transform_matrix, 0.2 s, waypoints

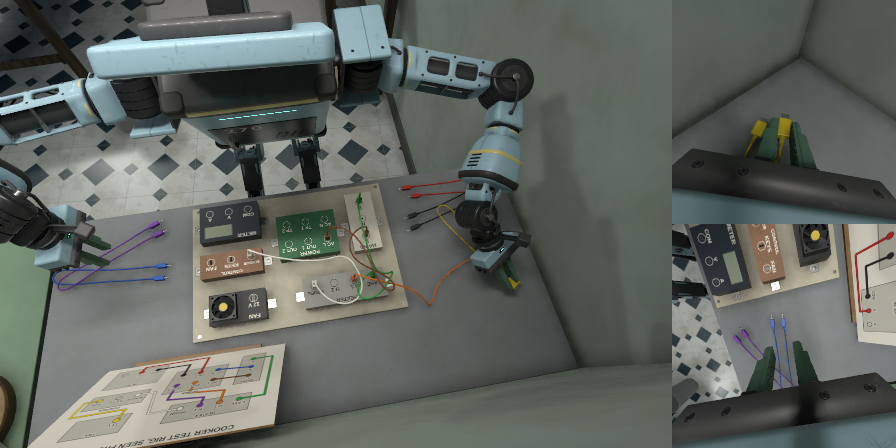R 400 -358 224, 0 18 -98, 100 0 1, 25. L 559 554 55, 66 44 -61, 55 -84 -1, 16. Base. Camera 718 82 932, -40 7 -91, 16 99 0
right matrix: -0.004 1.000 0.005 0.400 0.984 0.003 0.176 -0.358 0.176 0.005 -0.984 0.224; gripper: 0.025
left matrix: 0.513 0.548 0.661 0.559 0.325 -0.837 0.441 0.554 0.795 -0.011 -0.607 0.055; gripper: 0.016
base: 0.000 0.000 0.000

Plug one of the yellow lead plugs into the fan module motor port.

right matrix: -0.004 1.000 0.005 0.400 0.984 0.003 0.175 -0.358 0.175 0.005 -0.984 0.224
left matrix: 0.514 0.547 0.661 0.558 0.324 -0.837 0.441 0.554 0.794 -0.012 -0.607 0.060; gripper: 0.000
